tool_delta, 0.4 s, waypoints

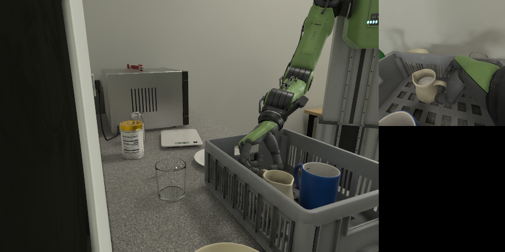R 170 269 519, 10 81 -57, -96 -8 -28, 15, tips 17 26 106, 17 68 108, 6 43 74, -10 40 66. Camera 362, 0 27 96, 100 1 0

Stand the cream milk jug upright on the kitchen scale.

R502499505503500506499t500500501i500500500m500500500r500500500
